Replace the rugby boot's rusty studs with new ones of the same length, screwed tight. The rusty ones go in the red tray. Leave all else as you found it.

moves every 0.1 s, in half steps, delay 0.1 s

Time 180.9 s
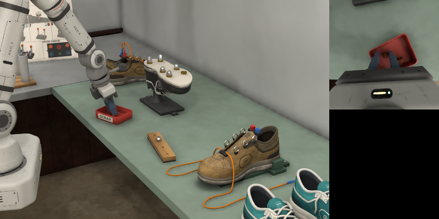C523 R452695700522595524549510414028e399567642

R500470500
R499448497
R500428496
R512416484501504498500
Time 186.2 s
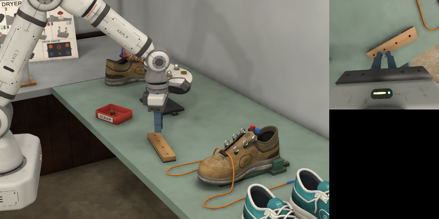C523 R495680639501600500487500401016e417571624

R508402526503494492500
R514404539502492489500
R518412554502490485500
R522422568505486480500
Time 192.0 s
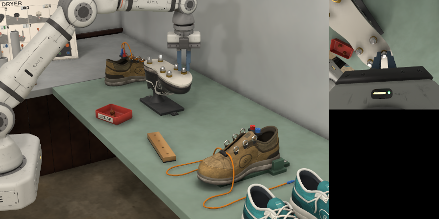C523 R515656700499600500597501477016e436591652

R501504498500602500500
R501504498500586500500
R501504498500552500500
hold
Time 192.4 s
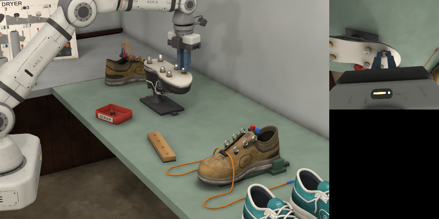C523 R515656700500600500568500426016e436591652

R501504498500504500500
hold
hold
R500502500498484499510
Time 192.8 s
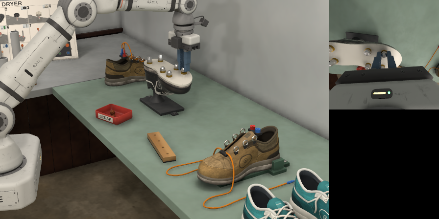C523 R515656700500600500566501425016e436591652

R500502500498462499509
R500502500500430500500
R500502500500402500500
R498498499500390500500
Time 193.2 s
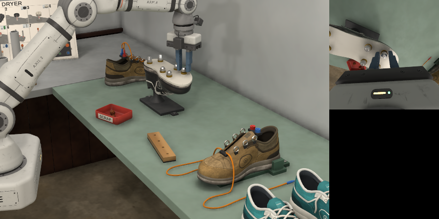C523 R515657700500600500594500465025e435591652

R498498499500390500500
R500500500500390500500
R500500500500388500500
R500498500500388500500
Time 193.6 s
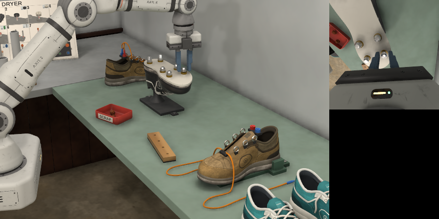C523 R515657700500600500593500536025e435591652

R500498500500390500500
R500500500500390500500
R500500500498388499500
R500500500498388499500
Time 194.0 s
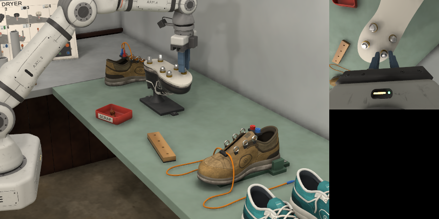C523 R515656700500600500526500597025e435591652

R499500502500388500500
R500500500500388500500
R498500499500390500500
R498500499500390500500
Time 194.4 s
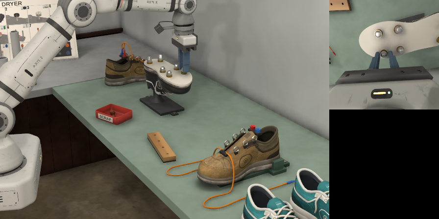C523 R515656700500600500455500589025e435591652

R500500500500388500500
R500498500498388499500
R500500500498390499500
R500500500500390500500
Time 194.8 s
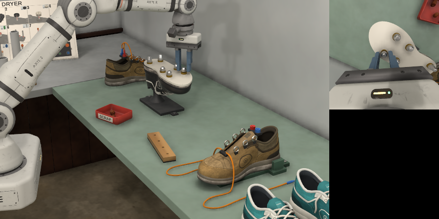C523 R515656700500600500403500526025e435591652

R500500500500388500500
R500498500498388499500
R500498500498388499500
R500500500500388500500
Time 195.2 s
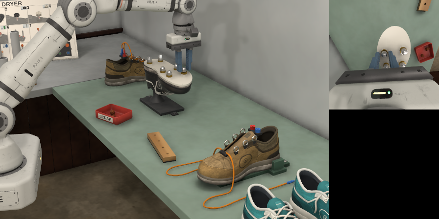C523 R515656700500600500422500437025e435591652

R500500500500390500500
R498500499500390500500
R498500499500390500500
R500500500500400500500
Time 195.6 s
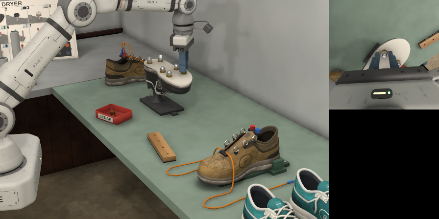C523 R515657700500600500493500400025e435591652

R500498500500414500500
R500498500500448500500
hold
R500500500
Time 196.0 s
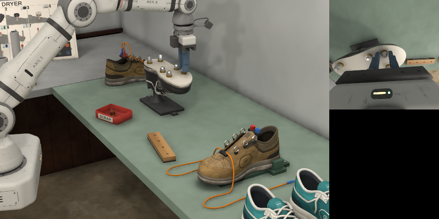C523 R515656700500600500534500406025e435591652

hold
R500500500500502500475
R500500500500516500500
R498500499500536500500
R498500499500568500500
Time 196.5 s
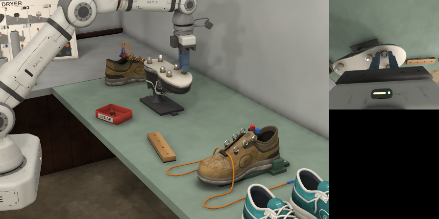C523 R515656700500600500525500403017e435591652

R497500501500596500500
R497500501500610500500
R497500501500612500500
R499500502500612500500
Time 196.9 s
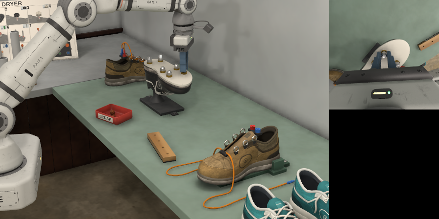C523 R515657700500600500456500410016e435591652

R499500502500612500500
R499500502500612500500
R499500502500612500500
R499500502500612500500
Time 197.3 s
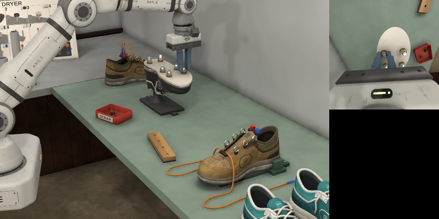C523 R515657700500600500408500462016e435591652

R499500502502612501500
R499500502503612499500
R501500503500612500500
R501500503500612500500
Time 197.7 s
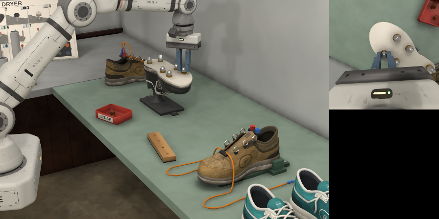C523 R515657700500600500415500552016e435591652

R501500503501612498500
R501500503501612498500
R502500501501612498500
R502500501501612498500
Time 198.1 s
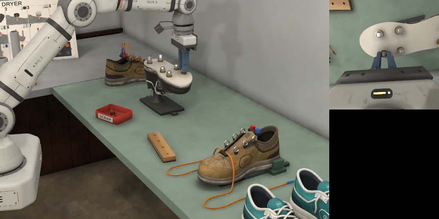C523 R515657700500600500482500598016e435591652

R502500501501610498500
R502500501500610500500
R502500501500612500500
R500500500501612498500
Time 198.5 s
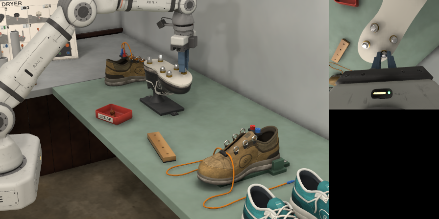C523 R515657700499600500561501580016e436591652

R500500500501612498500
R500500500501612498500
R500500500500610500500
R500500500500610500500
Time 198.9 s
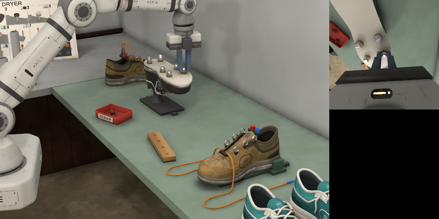C523 R515657700500600500598500518016e435591652

R500500500501610498500
R500500500501602498500
R498500499500586500500
R498500499500550500500
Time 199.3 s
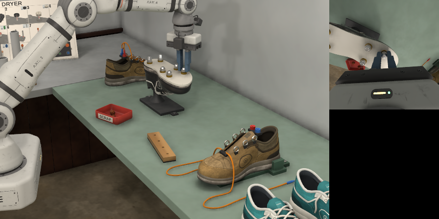C523 R515657700500600500582500442016e435591652

R498500499500518500500
hold
hold
R498500499500482500510
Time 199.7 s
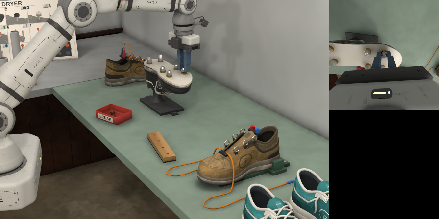C523 R515657700500600500566500425016e435591652

R498500499500460500509
R498500499500430500500
R500500500500402500500
R500500500500390500500
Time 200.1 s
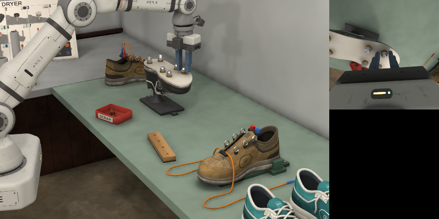C523 R515657700500600500585500447025e435591652

R500500500498390499500
R500498500498390499500
R499498502500388500500
R500500500499388502500
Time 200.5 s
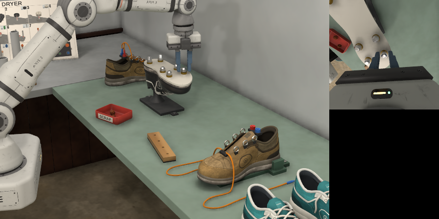C523 R515657700500600500593500536025e435591652

R500500500500388500500
R500500500500390500500
R498498499500390500500
R500500500500388500500
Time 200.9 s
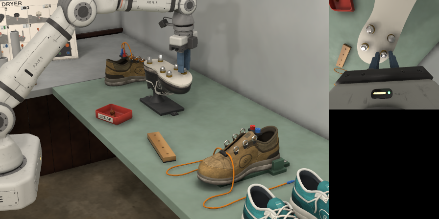C523 R515657700500600500536500593025e435591652

R500500500500388500500
R500500500498388499500
R500500500498390499500
R498498499499390502500
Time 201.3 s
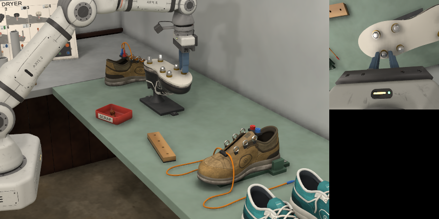C523 R515657700500600500454500589025e435591652

R498498499499388502500
R500500500500388500500
R500500500500388500500
R500500500500390500500
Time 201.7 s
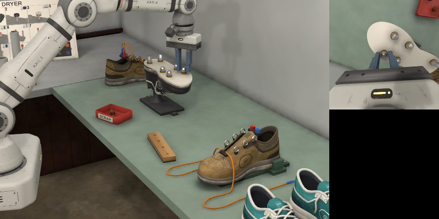C523 R515657700500600500403500526025e435591652

R500500500500390500500
R500500500500388500500
R500498500500388500500
R500498500500390500500
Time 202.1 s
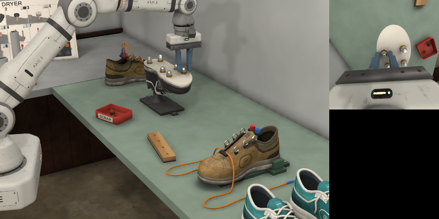C523 R515657700500600500411500455025e436591652

R500500500500390500500
R500500500500388500500
R500500500500390500500
R498498499501400498500
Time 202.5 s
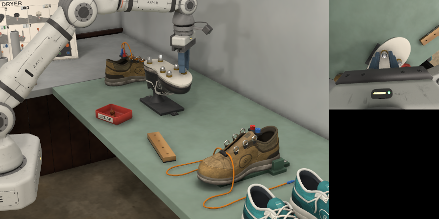C523 R515657700499600500484500401025e436591652

R498498499500414500500
R500498500500448500500
hold
hold
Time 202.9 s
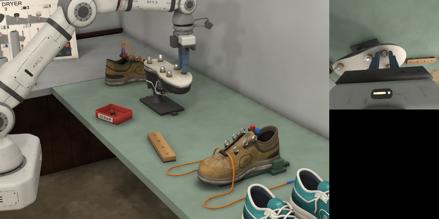C523 R515657700500600500533500406025e435591652

R498500499
hold
R500500500500502500475
R500498500500516500500
R500498500500536500500
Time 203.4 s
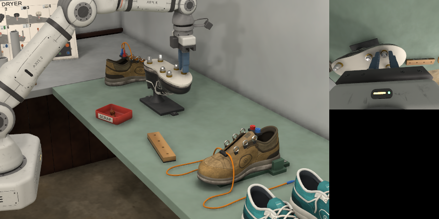C523 R515657700500600500532500405025e435591652

R500498500500568500500
R499500502500596500500
R499500502500608500500
R499500502500612500500
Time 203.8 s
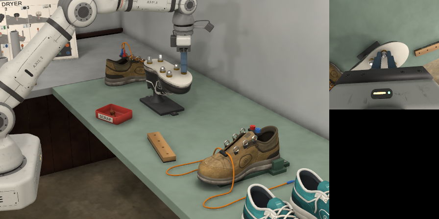C523 R515657700500600500486500401016e435591652

R499500502500612500500
R499500502501612498500
R499500502501612498500
R499500502500612500500
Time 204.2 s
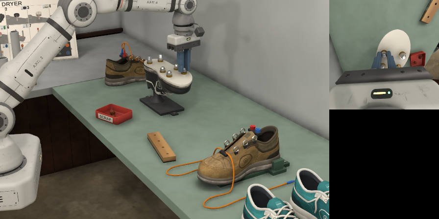C523 R515657700500600500417500444016e435591652

R499500502502610501500
R499500502503610499500
R499500502500612500500
R499500502500612500500
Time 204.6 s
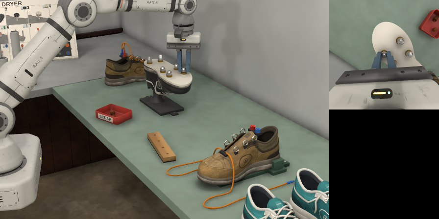C523 R515657700500600500403500523016e435591652

R499500502500612500500
R499500502501612498500
R499500502501610498500
R499500502500610500500
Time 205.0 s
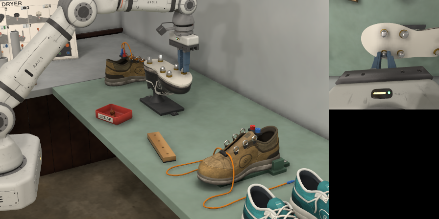C523 R515657700500600500462500593016e435591652

R499500502500612500500
R499500502500612500500
R500500500500612500500
R500500500501612498500
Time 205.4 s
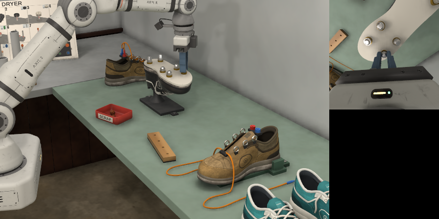C523 R515657700500600500543500590016e435591652

R500500500501610498500
R500500500500610500500
R500500500502612501500
R500500500501612498500
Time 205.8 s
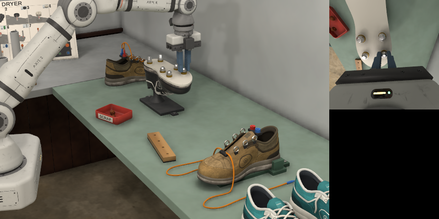C523 R515657700500600500596500529016e436591652

R500500500500612500500
R500500500500610500500
R500500500501600498500
R499500502500584500500
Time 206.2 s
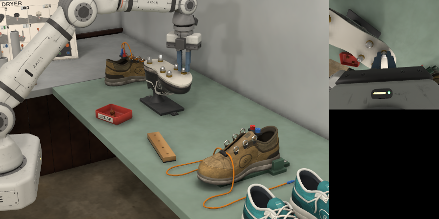C523 R515657700500600500591500458016e436591652

R499500502500552500500
hold
hold
hold
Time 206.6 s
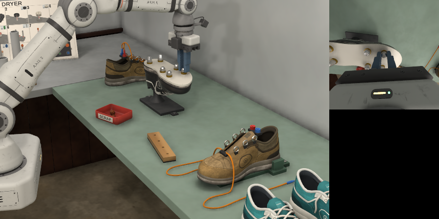C523 R515657700500600500566500425016e436591652

R499500502500482500510
R499500502500462500509
R499500502500430500500
R499500502500402500500
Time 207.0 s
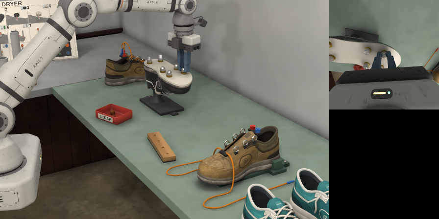C523 R515657700500600500579500439021e436591652

R498500499500390500500
R499500497500388500500
R501498498500388500500
R500498500500390500500
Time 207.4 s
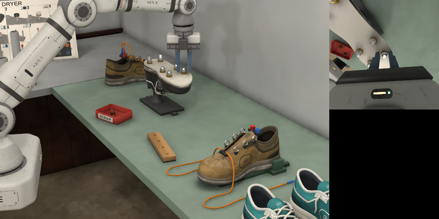C523 R515657700500600500599500516025e435591652

R500500500500390500500
R500500500500388500500
R500500500500388500500
R500500500500388500500
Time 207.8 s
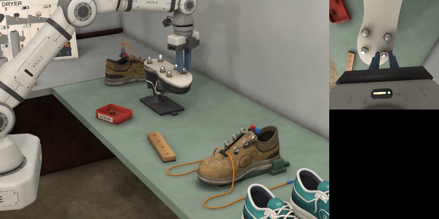C523 R515657700500600500554500584025e435591652

R498500499500388500500
R500500500500390500500
R500498500500390500500
R500500500498388499500
